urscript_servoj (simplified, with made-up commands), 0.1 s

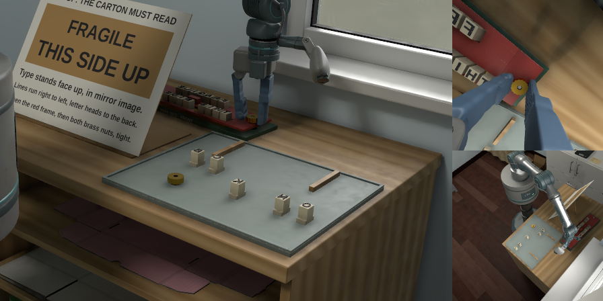R joints -3 72 60 -1 47 147, 738 31 38, 1 -1 -100, 59 -81 1, 28. Torso joints 349. Base. Camera -241 -1151 576, 56 74 -37, 81 -58 6
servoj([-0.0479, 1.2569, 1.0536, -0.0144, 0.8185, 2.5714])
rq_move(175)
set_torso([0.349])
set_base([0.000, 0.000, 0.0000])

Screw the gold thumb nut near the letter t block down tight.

servoj([-0.0488, 1.2573, 1.0543, -0.0154, 0.8188, 2.5734])
rq_move(146)
set_base([0.000, 0.000, 0.0003])
